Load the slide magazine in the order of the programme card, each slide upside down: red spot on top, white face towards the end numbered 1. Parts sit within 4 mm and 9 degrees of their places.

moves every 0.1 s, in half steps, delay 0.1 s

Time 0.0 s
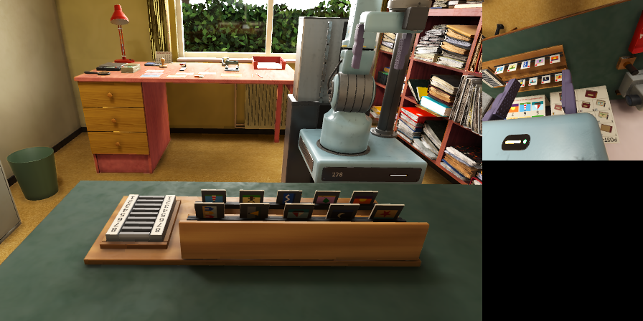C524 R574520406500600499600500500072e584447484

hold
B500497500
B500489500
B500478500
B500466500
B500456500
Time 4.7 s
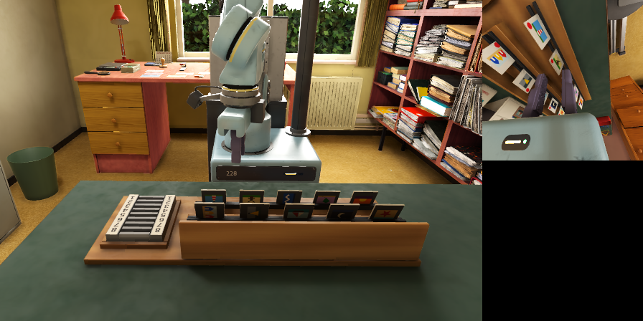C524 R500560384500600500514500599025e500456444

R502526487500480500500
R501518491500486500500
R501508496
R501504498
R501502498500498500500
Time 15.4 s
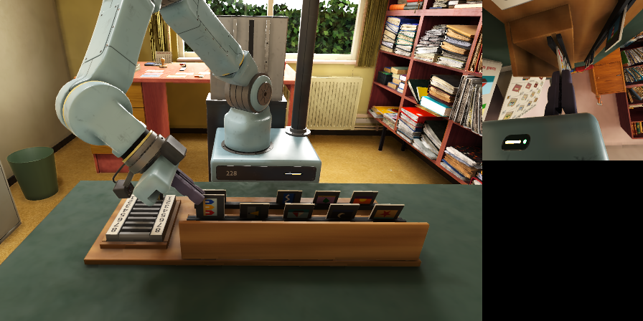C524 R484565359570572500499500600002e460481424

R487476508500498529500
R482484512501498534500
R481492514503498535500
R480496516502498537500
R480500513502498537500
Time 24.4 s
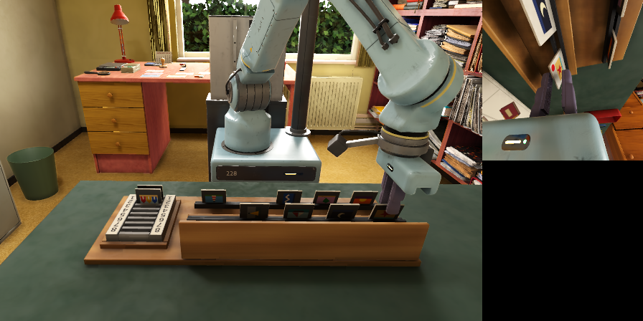C524 R560567359500600500499500600010e527473419

hold
hold
R500494500
R500486500
R496472499
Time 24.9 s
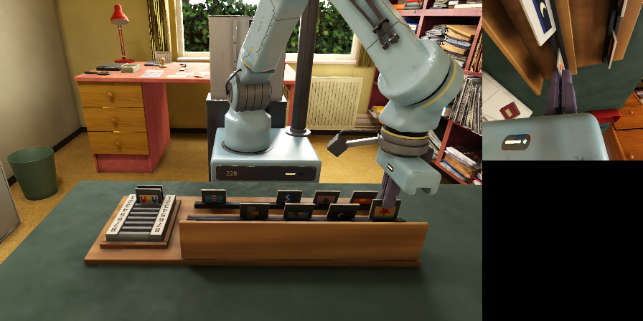C524 R560567359500600500499500600002e527473420

R490454501
R468448505
R437456509
R411474511503500499500
R399492513
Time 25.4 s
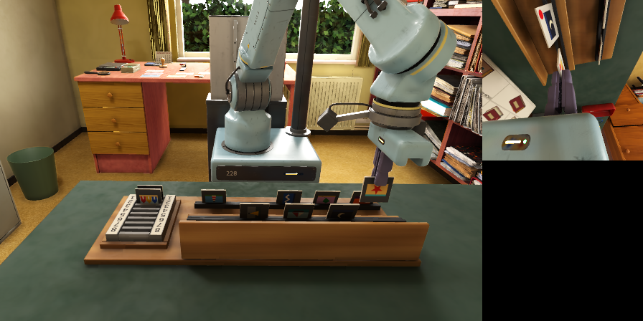C524 R553556360500600500499500600002e522468425

R396506513503500499500
R397514514
R397516514502500501500
R396514513502500501500
R396514513503500499500
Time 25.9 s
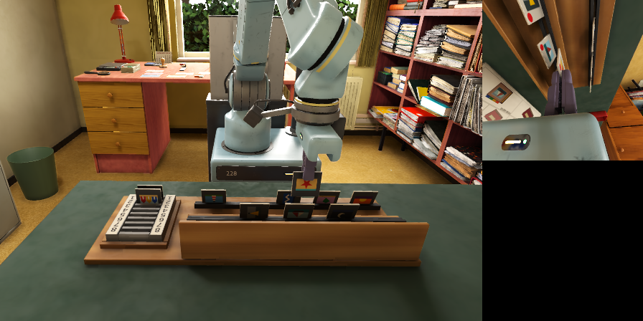C524 R522558364500600502499498600002e506463430

R396514513504500501500
R397514511e466500501
R396516513e466502501
R397514514503500499500
R396514513
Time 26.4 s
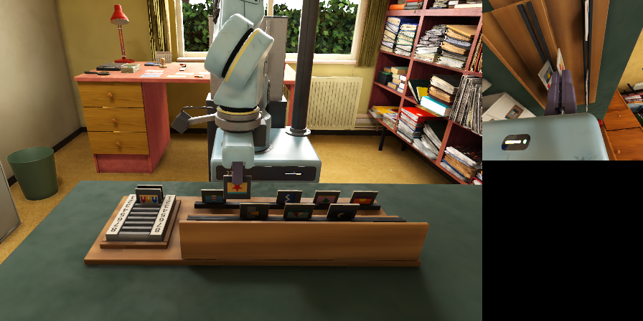C524 R496561367500600504499496600002e498463430

R397514511
R397516514502500501500
R406514512
R419512511
R435510508
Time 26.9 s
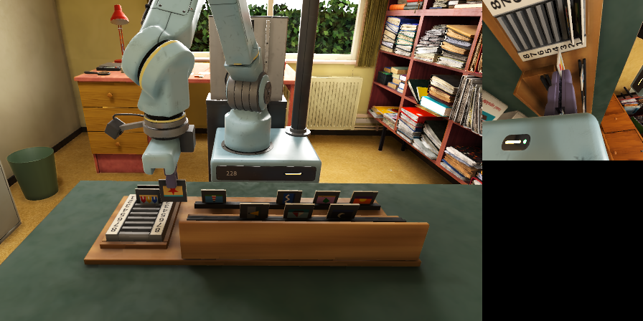C524 R468565370500600507499493600002e485466430

R456506505
R475502502
R487502501
hold
hold
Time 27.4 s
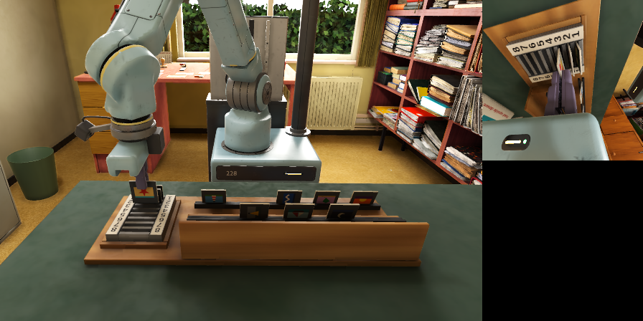C524 R457567371499600507499493600002e480468430

hold
hold
R502504501503502499500
R503508502
R502514501
R502516501
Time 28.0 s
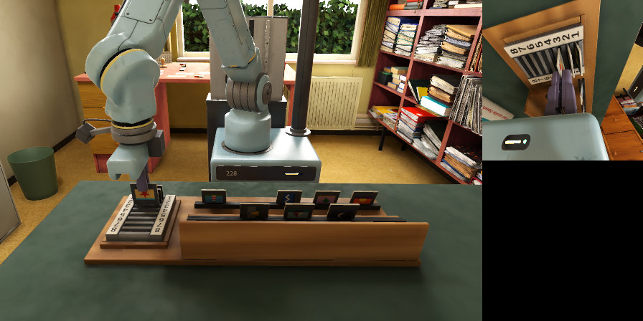C524 R458568371500600508500492600002e480468429

R500518500
R500516500498500499500
R501514503494500498500
R501512503490500501500
R501510503490500501500
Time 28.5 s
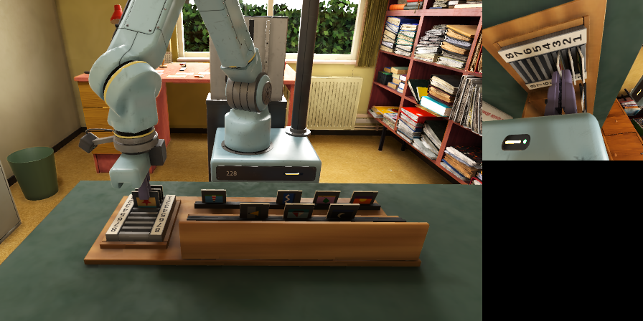C524 R458572372500600505500495600002e478469428

R501506503493500500500
R499502502496500499500
hold
hold
hold
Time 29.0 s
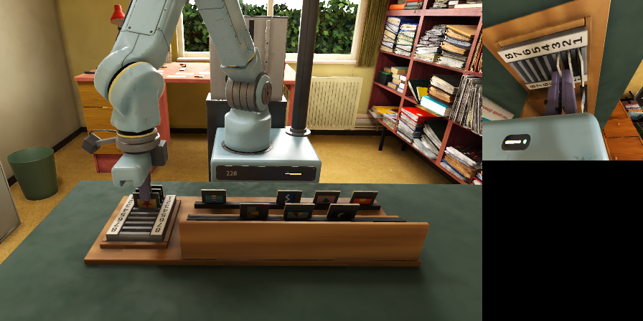C524 R458573372500600500500500600002e478468429

hold
R500502500500500500519
hold
R499502502
hold
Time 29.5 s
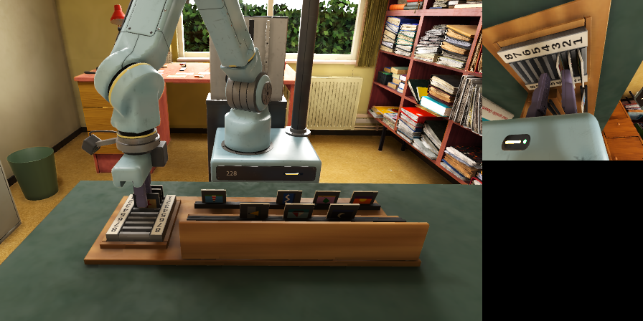C524 R458574372500600500500500600025e478468429

R500500500
R501498498
R500496500
R500490500
R504482501
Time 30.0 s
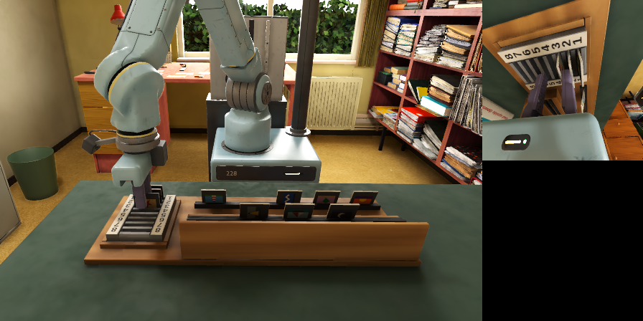C524 R458573372500600500500500600025e478468430

R522476503500500507500
R544474505501500513500
R569480507501500520500
R586490511501500527500
R599496512500500533500e585482505
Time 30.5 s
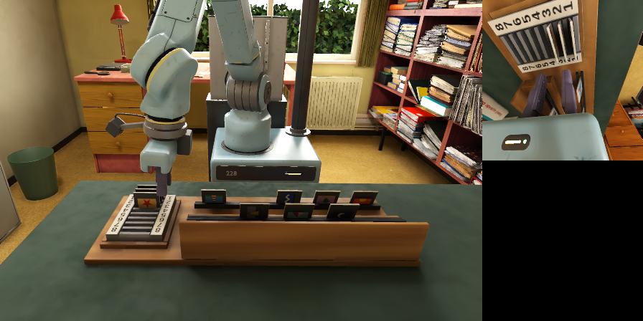C524 R469568374489599500500500600025e488464432

R602498512500498536500e572490504
R599502512500498536500e569498497
R596502510500500533500
R598502511501500534500
R600502511500500536500
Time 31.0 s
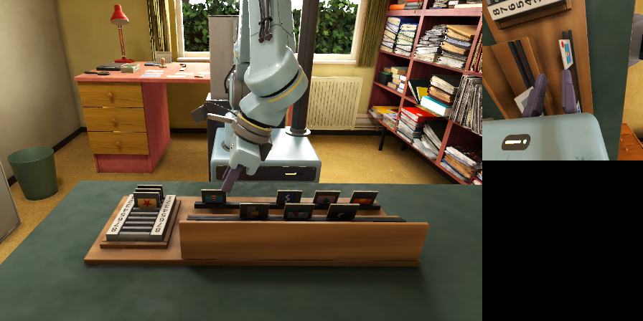C524 R496567377458591500499500600025e509461433

R602504509499500535500
R600506511500500533500
R591510511500500529500
R578516508502500523500
R549522506501500513500
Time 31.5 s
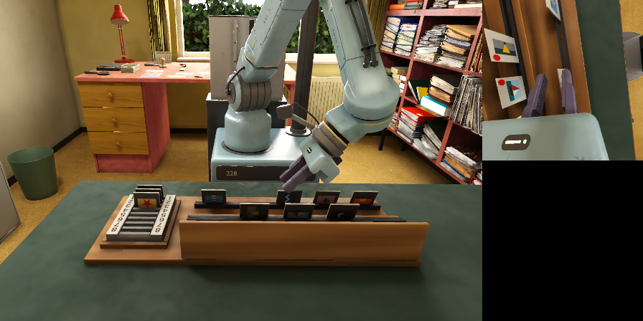C524 R525570381432573500499500600025e536470427

R524526504500500507500
R506518502
R503510499
hold
hold
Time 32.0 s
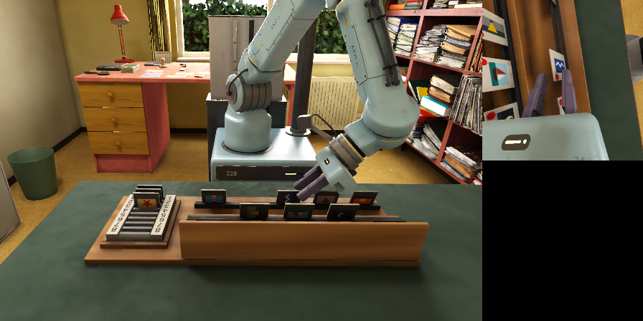C524 R528574381429571499499500600025e540473425

hold
R498500499500500500475
hold
R500500500
hold
hold
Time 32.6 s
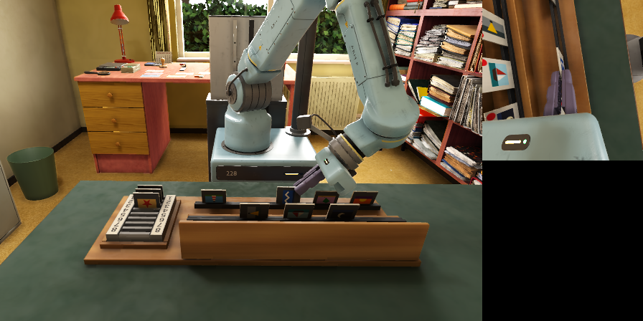C524 R528574381429571500499500600003e540473425

hold
R500496500
R500488500
R497474501499500497500
R491458499501500491500
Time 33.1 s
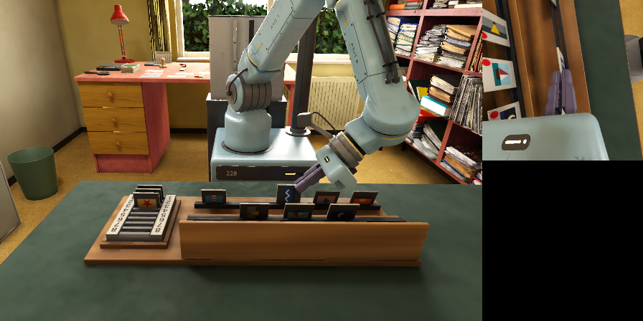C524 R528572381430571499499500600002e540473426

R476446496502502482500
R455444492501502472500
R436452489502502468500
R425466487501502465500
R423478486501502462500
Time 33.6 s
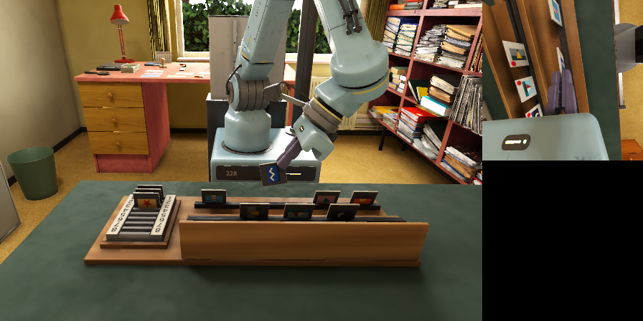C524 R517559379447585501500498600002e525462434

R422484487501502462500
R427490488502500463500
R428492486502500463500
R428494486500502464500
R428494486500502464500
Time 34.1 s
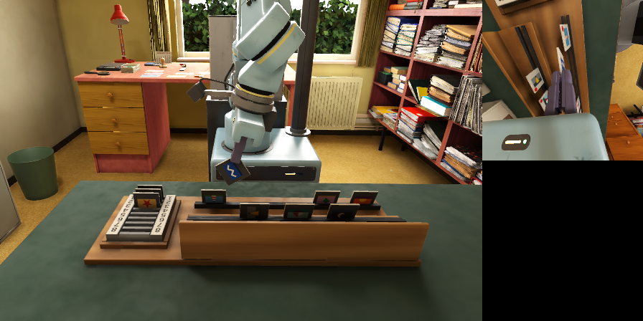C524 R496555375479598504500496600002e506458439

R425496487502502463500
R425496487502502463500
R425496487501502462500
R425498487501502462500
R422504487502500463500
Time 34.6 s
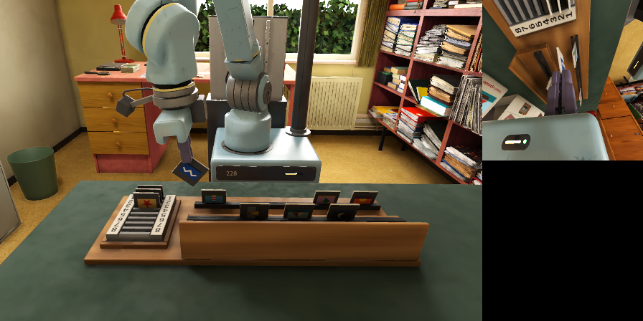C524 R476554371513599505501495600002e488461437

R419512485502500463500
R425522487501502465500
R439534491500502471500
R457538493500500478500
R476536496501500484500
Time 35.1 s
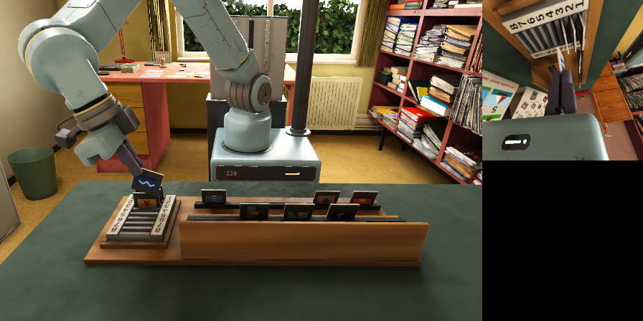C524 R455561368544589507499493600002e462476429

R491526499501500491500
R498514499501500496500
hold
hold
hold
